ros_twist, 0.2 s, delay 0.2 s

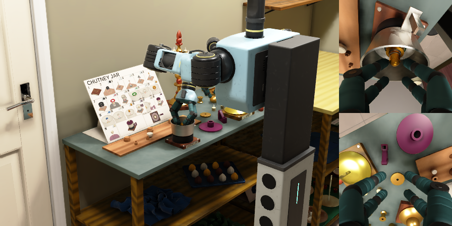R 451 -280 130, 0 0 -100, 38 92 0, 30, tips 18 -23 131, 19 23 131, -19 23 131, -19 -23 132. L 376 13 98, -17 48 -86, -94 -34 0, 23, tips 19 20 131, 19 -19 131, -19 -19 131, -19 20 131. Base. Camera -919 1446 887, 64 -67 -36, -73 -69 -1

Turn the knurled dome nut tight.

right_twist: {linear: {x: 0.000, y: 0.000, z: 0.000}, angular: {x: 0.00, y: 0.00, z: 0.00}}
right_gripper: {position: 0.030}
right_thumb: {thumb_x: 0.000, thumb_y: 0.000, thumb_z: 0.000}
right_index: {index_x: 0.000, index_y: 0.000, index_z: 0.000}
right_middle: {middle_x: 0.000, middle_y: 0.000, middle_z: 0.000}
right_ring: {ring_x: 0.000, ring_y: 0.000, ring_z: 0.000}
left_twist: {linear: {x: 0.001, y: 0.001, z: -0.016}, angular: {x: 0.00, y: 0.00, z: 0.00}}
left_gripper: {position: 0.023}
left_thumb: {thumb_x: 0.000, thumb_y: 0.000, thumb_z: 0.000}
left_index: {index_x: 0.000, index_y: 0.000, index_z: 0.000}
left_middle: {middle_x: 0.000, middle_y: 0.000, middle_z: 0.000}
left_ring: {ring_x: 0.000, ring_y: 0.000, ring_z: 0.000}
cmd_vel: {linear: {x: 0.000, y: 0.000}, angular: {z: 0.00}}
